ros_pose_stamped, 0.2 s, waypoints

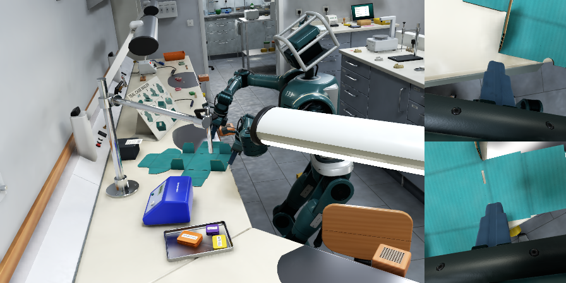R 483 -99 966, 38 -5 -93, -15 -99 -1, 0. L 388 120 930, 44 -6 -89, -16 -99 -1, 0. Base. Camera 300 1735 1715, 9 -92 -39, -99 -6 -8
right_pose: {position: {x: 0.4831, y: -0.0990, z: 0.9663}, orientation: {x: 0.978, y: -0.075, z: 0.193, w: 0.012}}
right_gripper: {position: 0.0000}
left_pose: {position: {x: 0.3878, y: 0.1200, z: 0.9296}, orientation: {x: 0.970, y: -0.081, z: 0.229, w: 0.014}}
left_gripper: {position: 0.0000}
base: {forward: 0.0000, left: 0.0000, turn_left: 0.000}

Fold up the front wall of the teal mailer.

right_pose: {position: {x: 0.4901, y: -0.0940, z: 0.9584}, orientation: {x: 0.979, y: -0.075, z: 0.189, w: 0.013}}
right_gripper: {position: 0.0400}
left_pose: {position: {x: 0.3880, y: 0.1191, z: 0.9256}, orientation: {x: 0.970, y: -0.081, z: 0.229, w: 0.014}}
